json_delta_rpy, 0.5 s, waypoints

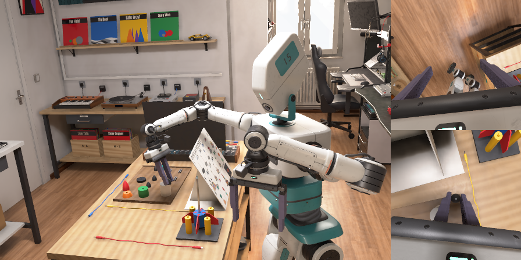R 484 -336 116, -23 26 -94, 77 63 -1, 25. L 365 393 283, 0 0 -100, 70 -71 0, 128. Base. Camera 780 1282 890, -25 -92 -31, -96 29 -7

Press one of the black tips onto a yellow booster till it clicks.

{"right": {"position": {"x": -7.8, "y": 167.7, "z": 15.8}, "rotation": {"roll": 0.4, "pitch": 0.1, "yaw": 4.7}, "grip": 0.00}, "left": {"position": {"x": 0.1, "y": 0.1, "z": -0.4}}}
